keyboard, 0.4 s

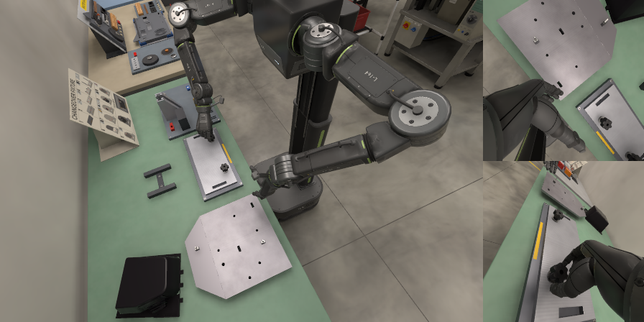R -224 764 680, 0 100 0, -8 0 -100, 22, tips 12 15 105, 12 62 105, 6 37 62, -8 33 56, -18 32 50. L -30 680 385, -53 48 69, -4 -83 55, 81, tips 13 11 103, 17 -89 104, 3 -90 105, -11 -90 102, -24 -88 86. Base. Camera 1701, -9 82 57, 99 11 0

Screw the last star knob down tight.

R> x9 thumb 0 4 0 index 0 -2 0
